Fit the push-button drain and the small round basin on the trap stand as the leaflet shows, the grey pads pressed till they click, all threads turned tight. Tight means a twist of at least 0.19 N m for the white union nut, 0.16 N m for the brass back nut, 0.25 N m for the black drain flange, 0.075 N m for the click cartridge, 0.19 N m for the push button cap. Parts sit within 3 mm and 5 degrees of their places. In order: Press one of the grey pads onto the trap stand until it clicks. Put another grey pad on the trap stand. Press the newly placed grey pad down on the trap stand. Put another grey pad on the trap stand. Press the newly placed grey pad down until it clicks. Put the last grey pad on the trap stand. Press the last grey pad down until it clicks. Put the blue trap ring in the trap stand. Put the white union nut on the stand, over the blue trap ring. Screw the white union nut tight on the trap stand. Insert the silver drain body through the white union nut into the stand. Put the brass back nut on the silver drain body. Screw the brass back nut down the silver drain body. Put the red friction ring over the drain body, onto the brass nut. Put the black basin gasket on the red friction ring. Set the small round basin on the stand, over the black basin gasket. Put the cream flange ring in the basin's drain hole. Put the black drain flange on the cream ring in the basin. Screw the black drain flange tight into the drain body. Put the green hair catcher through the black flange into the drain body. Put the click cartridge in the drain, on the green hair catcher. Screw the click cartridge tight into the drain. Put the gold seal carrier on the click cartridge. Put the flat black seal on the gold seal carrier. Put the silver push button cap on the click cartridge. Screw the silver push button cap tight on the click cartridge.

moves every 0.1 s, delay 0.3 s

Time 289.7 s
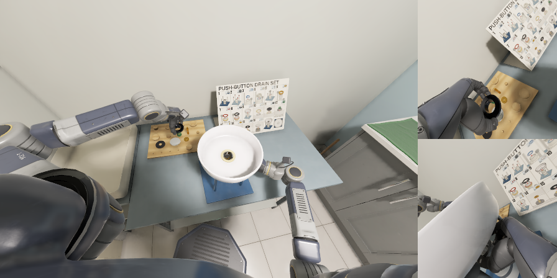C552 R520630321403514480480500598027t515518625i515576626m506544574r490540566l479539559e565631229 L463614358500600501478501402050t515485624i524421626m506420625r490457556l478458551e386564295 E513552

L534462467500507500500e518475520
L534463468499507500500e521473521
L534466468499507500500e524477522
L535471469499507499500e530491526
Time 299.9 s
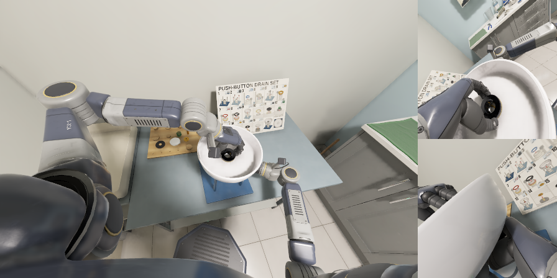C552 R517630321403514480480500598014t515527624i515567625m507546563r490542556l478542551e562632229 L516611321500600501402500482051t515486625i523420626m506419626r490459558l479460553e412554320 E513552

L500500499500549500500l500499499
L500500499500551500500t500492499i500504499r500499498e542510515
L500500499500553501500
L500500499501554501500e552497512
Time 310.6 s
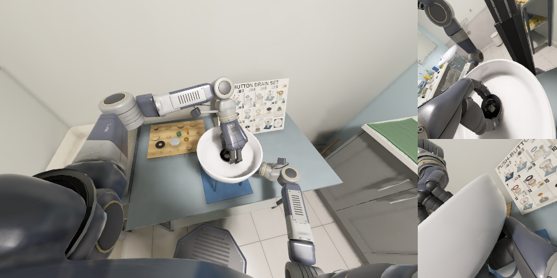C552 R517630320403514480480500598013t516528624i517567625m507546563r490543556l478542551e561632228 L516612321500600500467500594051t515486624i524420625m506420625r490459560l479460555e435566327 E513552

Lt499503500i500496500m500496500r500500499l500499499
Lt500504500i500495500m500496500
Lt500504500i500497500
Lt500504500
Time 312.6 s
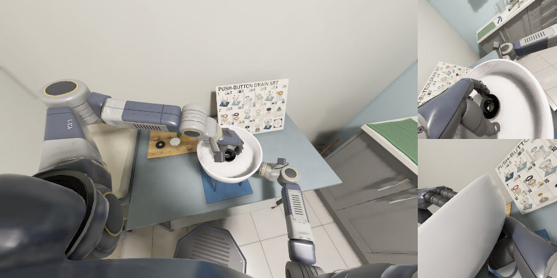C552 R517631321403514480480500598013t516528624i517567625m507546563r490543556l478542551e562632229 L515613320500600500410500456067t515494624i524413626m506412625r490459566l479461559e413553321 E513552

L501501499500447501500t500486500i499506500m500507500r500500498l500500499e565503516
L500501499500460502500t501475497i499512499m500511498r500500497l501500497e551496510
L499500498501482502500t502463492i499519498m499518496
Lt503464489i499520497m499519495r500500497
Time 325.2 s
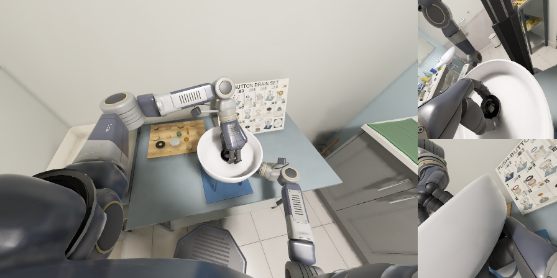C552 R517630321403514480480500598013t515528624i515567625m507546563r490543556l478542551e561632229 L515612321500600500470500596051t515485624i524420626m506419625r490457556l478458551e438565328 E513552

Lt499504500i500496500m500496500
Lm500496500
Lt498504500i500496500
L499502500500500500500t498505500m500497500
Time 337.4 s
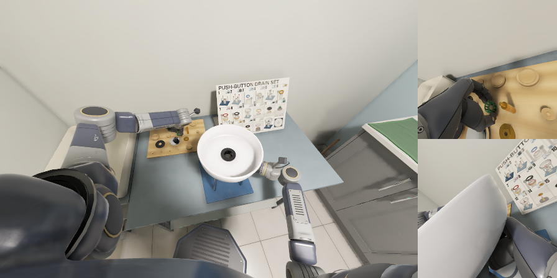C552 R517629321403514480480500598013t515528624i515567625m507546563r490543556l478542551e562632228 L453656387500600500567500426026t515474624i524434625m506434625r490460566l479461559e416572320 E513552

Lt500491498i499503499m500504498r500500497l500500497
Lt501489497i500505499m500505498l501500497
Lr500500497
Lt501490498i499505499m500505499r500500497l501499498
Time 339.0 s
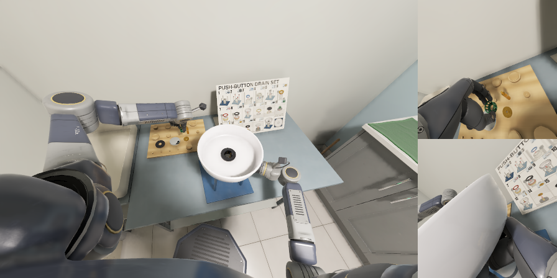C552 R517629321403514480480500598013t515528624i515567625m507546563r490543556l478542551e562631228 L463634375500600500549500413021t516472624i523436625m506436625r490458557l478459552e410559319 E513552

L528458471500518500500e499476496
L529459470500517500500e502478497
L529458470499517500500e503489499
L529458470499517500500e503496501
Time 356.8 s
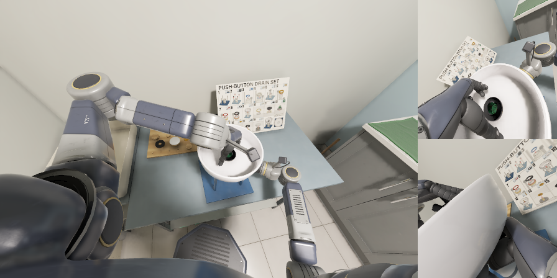C552 R517629321403514480480500598013t515528624i515567625m507546563r490543556l478542551e562632229 L516606320500600500442500419096t515512623i524397625m506405626r490460566l479461560e427552326 E513552

Ri507463482 Lm500499500
L499495501
L493478508e487488495
L486464518t500490501i500507501m500506500e477480489
L477465529500501500500t500483501i500514501m500512500
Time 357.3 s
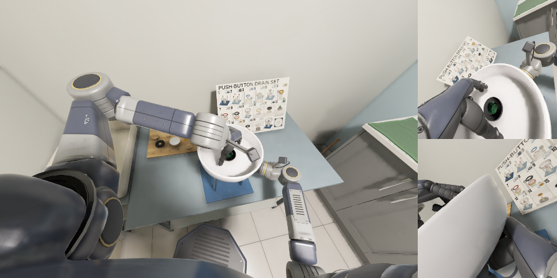C552 R517629321403514480480500598013t515528624i515567625m507546563r490543556l478542551e562632229 L516606320500600500442500419096t515513623i524394624m506394625r490460566l479461560e427552326 E513552

Rt503535485i507464483 L471474538t500484501i500514501m500512500
L469486541t500487500i500511500m500512500
L470498540t500486500i500511500m500512500
L471513539500501500500t500486500i500511500m500512500e476517485
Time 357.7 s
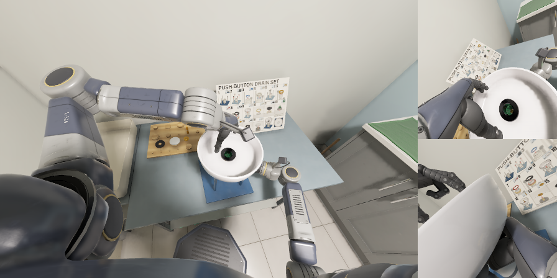C552 R517629321403514480480500598013t515528624i515567625m507546563r490543556l478542551e562632229 L510594328500600500441500419088t515504624i524402626m506400625r490460566l479461560e417546322 E513552

L471525537t500487500i500511500m500512500e480520486
L472532536t500490500i500512500m500512500e483523488
L472536536t500492500i500512500m500512500e486525488
L472538536t500501500i500502500m500501500
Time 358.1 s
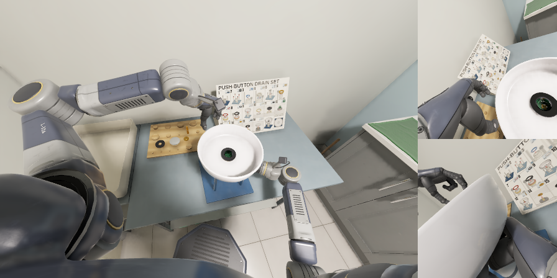C552 R517629321403514480480500598013t515528624i515567625m507546563r490543556l478542551e562632229 L497593346500600499440500420055t515486624i524417626m506415625r490460566l479461560e404552314 E513552

L473538536501501501500t501495499i500503499m500503499r500499498l500500498
L473537535t500501500i500502500m500501500r500499500l500501500
L473537535t501496499i500505499m500505499r500500499l500500499
L473537536t500500501i500502500m500503500r500500501l500500501e503519499
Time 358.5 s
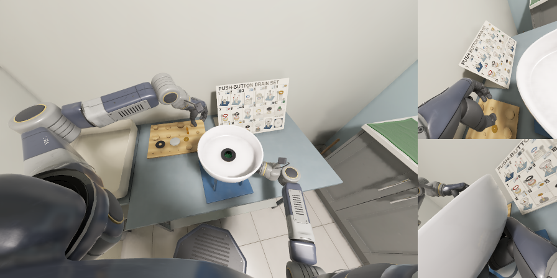C552 R517630321403514480480500598013t515528624i515567625m507546563r490543556l478542551e562632228 L485610363500600499440500420033t515476624i524430626m506428625r490460566l479461560e397563309 E513552

L474537535t500498500m500501500e507518502
L478536529501501500500t500495499i499502500m500501500r500500499l500500499e509520502
L484532521t500499500i500501500r500500501l501500500e510518503
L492518510t500496499i500502500m500502500r500500499l500500499
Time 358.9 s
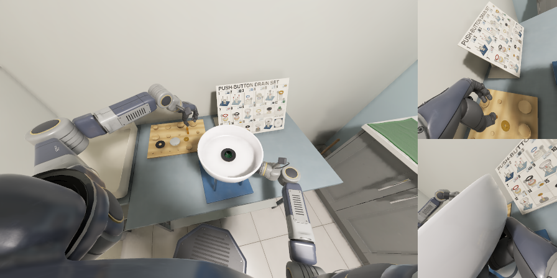C552 R517629321403514480480500598013t515528624i515567625m507546563r490543556l478542551e562632228 L473626379500600499439499421028t515474624i524432625m506430624r490460565l479461559e398572308 E513552

L498504502t500503501i500498501m500501501r500500501l500500501
hold
Li500498500
hold
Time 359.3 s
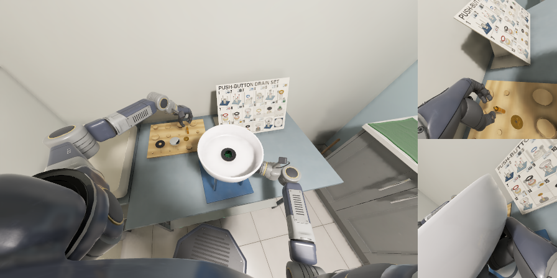C552 R517629320403514480480500598013t515528624i515567625m507546563r490543556l478542551e562632228 L465639389500600500438500421025t515472624i524433625m506431625r490460566l479461559e401579308 E513552

hold
L501498499
hold
hold
L501499499
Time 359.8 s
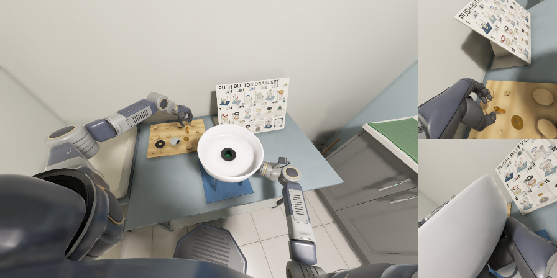C552 R517629321403514480480500598013t515528624i515567625m507546563r490543556l478542551e562632228 L465639389500600500439500421028t515474624i524431625m506432626r490460566l478461560e401579308 E513552

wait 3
L500510497
L501521496
L501522497
L500517498
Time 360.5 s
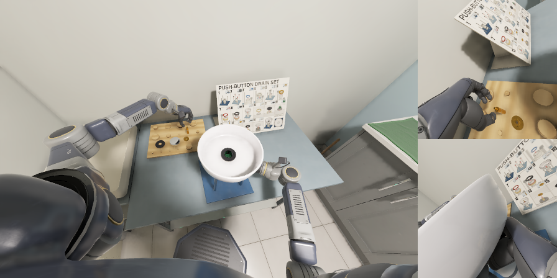C552 R517629321403514480480500598013t515528624i515567625m507546563r490543556l478542551e562632228 L466639389500600500439500421028t515474624i524431625m506432626r490460566l478461560e401579308 E513552

L500509498
hold
hold
Lt500495500i500504500m500505500
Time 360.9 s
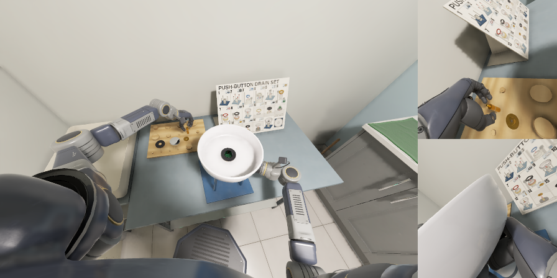C552 R517629321403514480480500598013t515528624i515567625m507546563r490543556l478542551e562632228 L466648388500600500439500421028t515474624i524431625m506432626r490460566l478461560e402584307 E513552

Li500505500m500506500
Lt500495500i500505500m500506500
Lt500495500i500505500m500506500
Lt500496500i500505500m500506500
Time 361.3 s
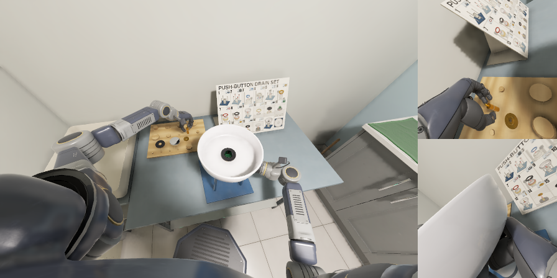C552 R517629321403514480480500598013t515528624i515567625m507546563r490543556l478542551e562632228 L466648388500600500439500421024t515472625i524433625m506434626r490460566l478461560e402584307 E513552

Lt500496500i500505500
Lt500496500i500505500
Lt500496499i500502500m500503499r500500499l500500499
Lt500494498i500502499m500504498r500500497l501500497
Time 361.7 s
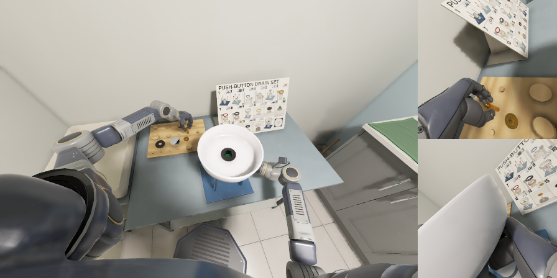C552 R517629321403514480480500598013t515528624i515567625m507546563r490543556l478542551e562632228 L466648388500600500439500421011t516467625i524440625m506442626r490460566l478461560e402584307 E513552

Lt500496498
Lt500495499i499503499m500504499r500500497
Lr500500497l500499498
hold
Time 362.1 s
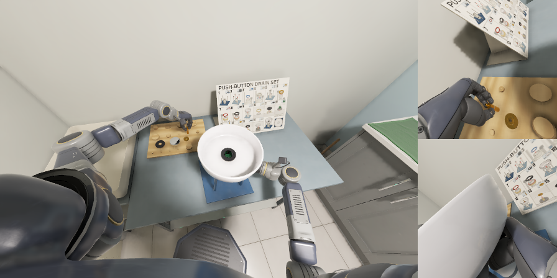C552 R517629321403514480480500598013t515528624i515567625m507546563r490543556l478542551e562632228 L466648388500600500439500421006t516464624i524442625m506444625r490460564l479461558e402584307 E513552

L501497499r500499498l500499498
L502485496t500494498r500499498l500499498e497490502
L505470491t499495498e492483501
L511459481i500502499e489479499
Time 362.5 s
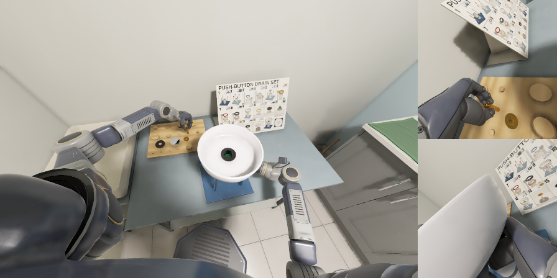C552 R517629321403514480480500598013t515528624i515567625m507546563r490543556l478542551e562632228 L466648388500600500439500421006t516464624i523443625m507444626r490460561l479460555e402584307 E513552

L517454471499499500500e488478497
L520452467t500494498m499504498e489474498
L521452466t500493498r499499499e491473499
L521452465l500500499e494475500
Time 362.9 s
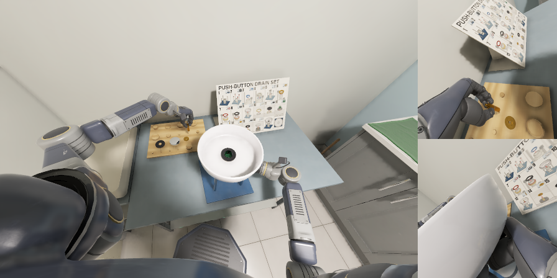C552 R517629320403514480480500598013t515528624i515567625m507546563r490543556l478542551e562632228 L469635382500600500439500421005t516464624i523443625m507444626r490459559l478459554e399578307 E513552

L521451465r500499498e497474502
L521452465i499503499e502473505
L521452466500499500500e503472506
L521452466e506470506
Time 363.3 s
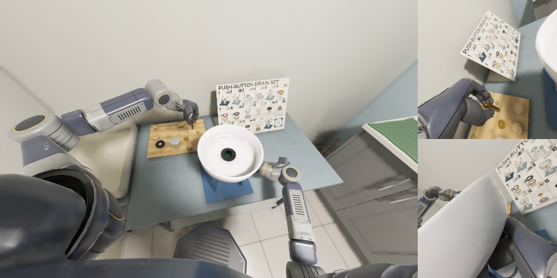C552 R517629321403514480480500598013t515528624i515567625m507546563r490543556l478542551e562631228 L478614368500600500439500421005t516463624i524443625m506444626r490458559l478459553e395567306 E513552

L522455465e508471507
L524463464e512474509
L527473465499500500500e518479513
L530488464e525497520
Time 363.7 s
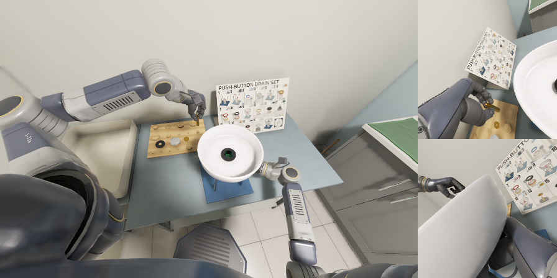C552 R517629321403514480480500598013t515528624i515567625m507546563r490543556l478542551e562631229 L487593353500600501440500420005t516463624i523443625m506444626r490458558l478459553e396554308 E513552

L533501463
L537514463500499500500
L538524464
L533529468
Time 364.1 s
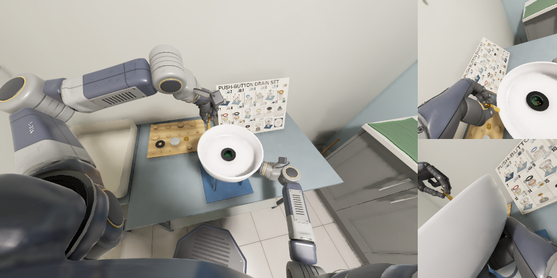C552 R517629321403514480480500598013t515528624i515567625m507546563r490543556l478542551e562632229 L499584337500600500440500420005t516463624i523443625m506444626r490458557l478459553e403546314 E513552

L525528474e533506515
L513517485e520502507
L504505495
hold
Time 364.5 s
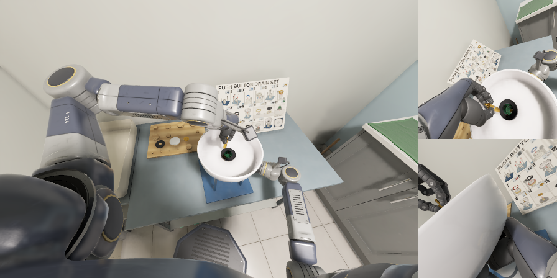C552 R517629321403514480480500598013t515528624i515567625m507546563r490543556l478542551e562632229 L513595323500600500441500419005t516463624i523443625m506444626r490458557l478459553e420546323 E513552

Lt499494499i500502500m500505498
hold
hold
L499500499
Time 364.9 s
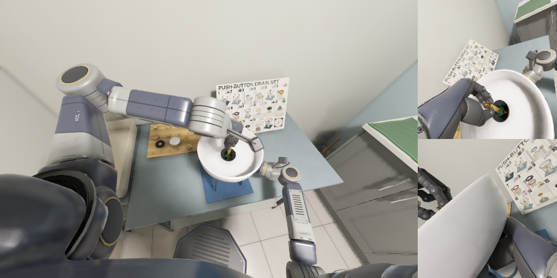C552 R517629321403514480480500598013t515528624i515567625m507546563r490543556l478542551e562632229 L516598320500600500441500419005t516463624i523443625m506444626r490458557l478459553e426547325 E513552

L499500499500499500500t498496498i500501499m500503498
Lt498497499r500501501l501500501
Lt498498499i500499500m500502499r500501503l501500502
Lt499496499i500501500m500503499
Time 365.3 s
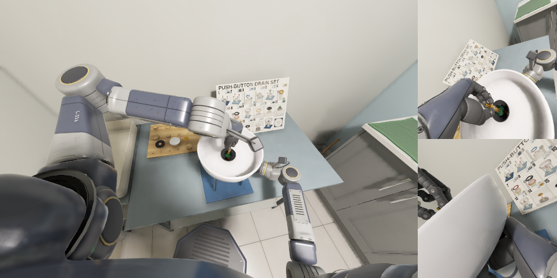C552 R517629321403514480480500598013t515528624i515567625m507546563r490543556l478542551e562632229 L516598321500600500441500419005t516463625i524443625m506445626r490458557l478459553e425547325 E513552

hold
Lm500504498
Lt500496499
hold
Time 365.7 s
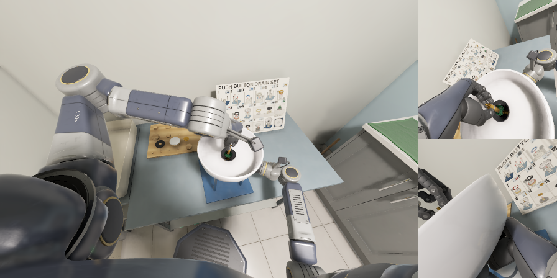C552 R517629321403514480480500598013t515528624i515567625m507546563r490543556l478542551e562632229 L516598321500600500442500419006t515464624i524443625m506444626r490459560l479459554e426547325 E513552

hold
L500508499m500503499
L501516498
L501519498
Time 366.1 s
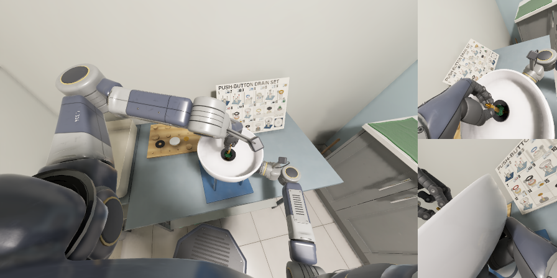C552 R517629321403514480480500598013t515528624i515567625m507546563r490543556l478542551e562632229 L516598321500600500442500419005t515464624i524443625m506444625r490459560l479459554e426547325 E513552

L501518499
L501515499
L500511499
L500506499
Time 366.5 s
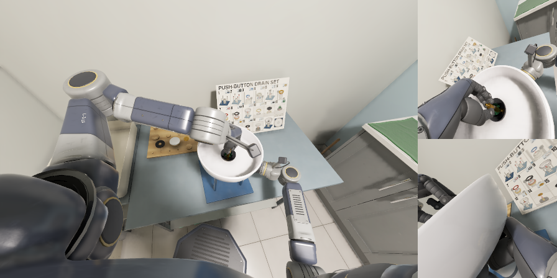C552 R517629321403514480480500598013t515528624i515567625m507546563r490543556l478542551e562632229 L516605320500600500442500419005t515464624i524443625m506444626r490459560l479459555e426550326 E513552

Le500499500
hold
Lt501496499
hold
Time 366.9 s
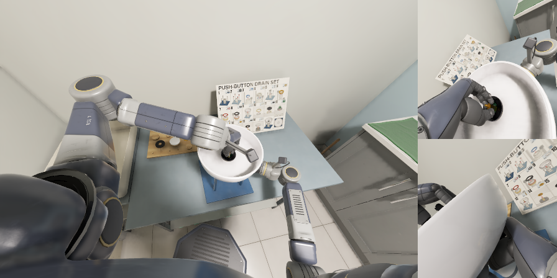C552 R517629321403514480480500598013t515528624i515567625m507546563r490543556l478542551e562632229 L516609321500600500442500419005t514464625i524444625m506445625r490459560l479459555e427553326 E513552

Ll500501501
hold
Lt501496499
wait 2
L500500498500521500500
L500501497499541500500e461490485
L499500497499543499500e469470483
L500500498500538499500t501495499e482471487
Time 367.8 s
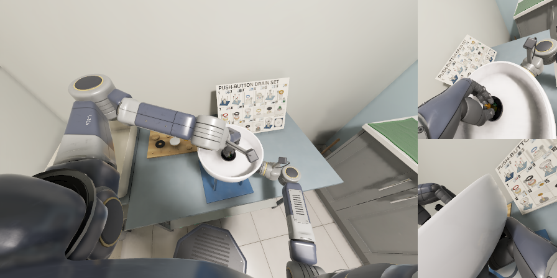C552 R517629321403514480480500598013t515528624i515567625m507546563r490543556l478542551e562632229 L516609321500600500442500419006t515465625i524444625m506445625r490459561l479460555e427553326 E513552

L501499498500535499500
L500499498500534499500l500499499e494516499
L500500498500535499500m500502499e500523503
L500500498500536499500t500496498
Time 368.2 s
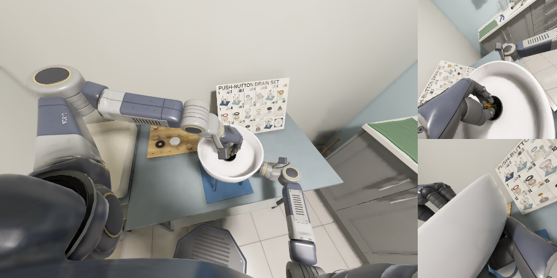C552 R517629321403514480480500598013t515528624i515567625m507546563r490543556l478542551e562632228 L516609321499600500406499465005t516464625i524443625m506445625r490459561l479460555e415544320 E513552

L500500498500540500500t499497499m500501500l501500501
L499500499500548501500t499498499r500500501e527527513
Re501500501 L499500499500553500500t499495498i499502499m500502499
L500500499500554500500t499493498m500503498r500500499l500500499e545508515
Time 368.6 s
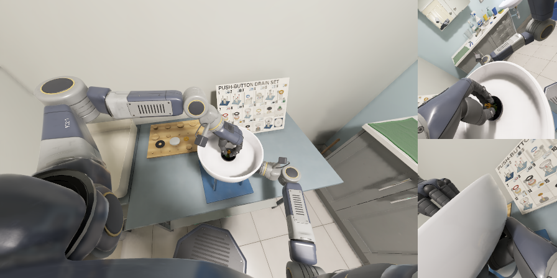C552 R517629321403514480480500598013t515528624i515567625m507546563r490543556l478542551e562632228 L516609321500600500401500517005t516464625i524443625m506445625r490459561l478459555e414553321 E513552

L500500499500554500500
L499500499501553500500t500491497i499503499m500504498e553497510
L499500499501539500500t500496499i500502500m500502500
L499499499501518501500t500501500i501500500m500500501r500500501l500500501
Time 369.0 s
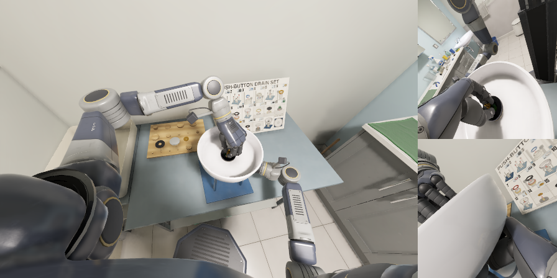C552 R517629320403514480480500598013t515528624i515567625m507546563r490543556l478542551e562632228 L516609321501600500441501581005t516464624i524444625m506445625r490459561l479460555e429562327 E513552

Lt500502500i500498500m500498500
Lt500503500i500496500m500496500
Lt500503500i500495500m500495500
Lt500503500i500497500
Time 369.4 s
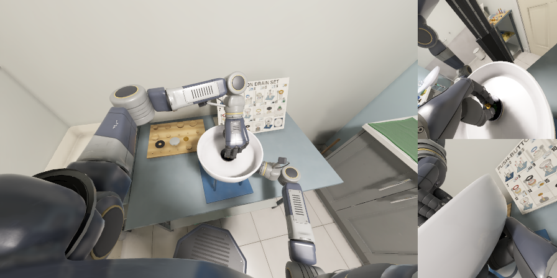C552 R517629320403514480480500598013t515528624i515567625m507546563r490543556l478542551e561632228 L515609321501600499493501600005t516465624i524444625m506445626r490459560l479460554e444561329 E513552

Lt500501500m500496500r500500501l501500501
L500500499500499500500t499499500m500498500r500500502l500500502
L500500499500484500500t499503500i500496500m500495500
L499500499500461500500r500500502l500500502e461503495
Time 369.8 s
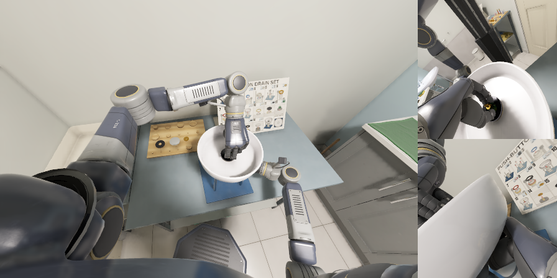C552 R517629321403514480480500598013t515528624i515567625m507546563r490543556l478542551e562632228 L515609321500600500493500600014t516468624i524439625m506440626r490459561l478460555e445561329 E513552

L498501500500446500500t499504500r499500502e446501490
L497500500500441500500e446497486
L498500499500443499500t501502500r500500502l500501501e452489484
L500500499500448499500r500501501
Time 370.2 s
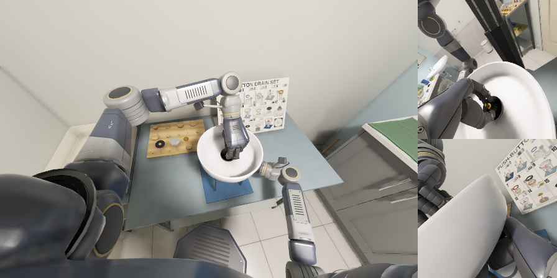C552 R517629320403514480480500598013t515528624i515567625m507546563r490543556l478542551e561632228 L515609321500600500466500594019t514470624i524436625m506436626r490459563l478460557e436562328 E513552

L500500499500453499500t501500500r500501501
L500500499500461499500t501499500l501500501e485460489
L500500498500467500500t500499500
L500500498500469500500
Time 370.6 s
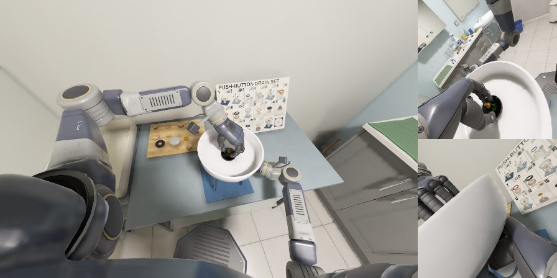C552 R517628321403514480480500598013t515528624i515567625m507546563r490543556l478542551e562632229 L515608321500600500407500537023t514473624i524435625m506435625r490459565l478460559e417556322 E513552

L500500497500469500500e505485499
L500501497499467500500e506511506
L501501499500466500500e511528512
L501500500500465500500e518536515
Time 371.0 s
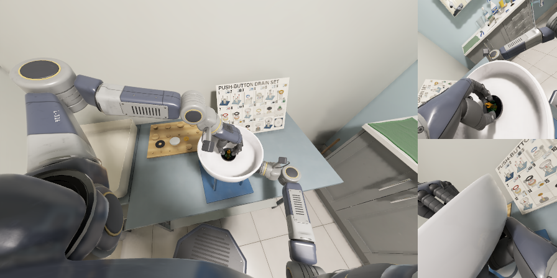C552 R517629321403514480480500598013t515528624i515567625m507546563r490543556l478542551e562632229 L515609321500600500401500483022t515472624i524435625m506435625r490460566l479461560e414539319 E513552

L501500499500460500500e530527518
L501501499500454500500
L501501499500449501500t501498500m500501500e561500516
L501501499500445502500t501492499i499502500m500504499r500500499l500500499e567495512
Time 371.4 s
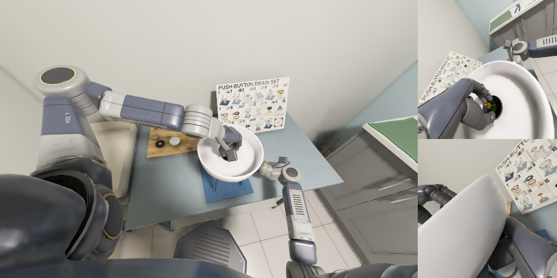C552 R517629321403514480480500598013t515528624i515567625m507546563r490543556l478542551e562632229 L516608320500600500422500438022t514472624i524435625m506435625r490460566l479461560e418548323 E513552

L500500498500453501500t501487497i499505499m500506498r500500497l500500497e557488504
L499500498500475501500t502485495i499507498m500508497
L499500499500503501500t501489496i500506498m500506498r500500497l501500497
L498500500500530501500i500504499r500500497l501499498e469494497
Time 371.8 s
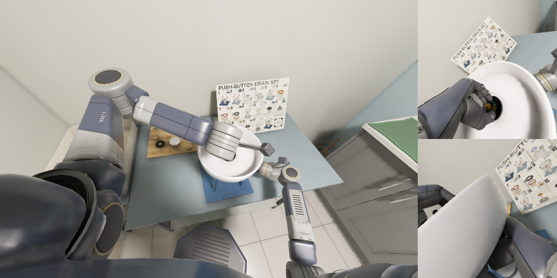C552 R517629321403514480480500598013t515528624i515567625m507546563r490543556l478542551e562632229 L516609321501600499485500401019t515470624i524435625m506436625r490460566l479461559e442550329 E513552

L498499500500547501500l501499498
L498499500500552500500t500492498m500503499r500500497l500500498e436499488
L498499501500551499500m500504499l500500498
L499500500500546499500i500502500r500499497l500500498e452498483
